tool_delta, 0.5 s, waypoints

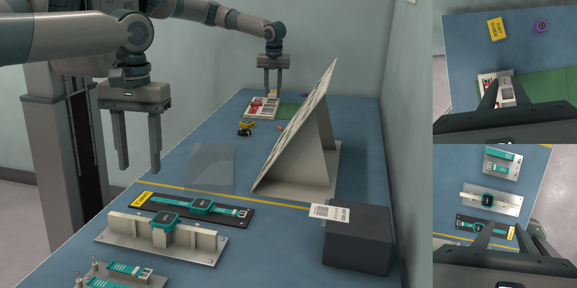R -155 335 720, 0 100 0, -97 -1 24, 57. L 233 429 1623, 4 98 17, 97 0 -24, 37. Base. Camera 472, 0 38 93, 100 1 0

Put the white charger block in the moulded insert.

R500500500 L496502501507511501490 B500500500
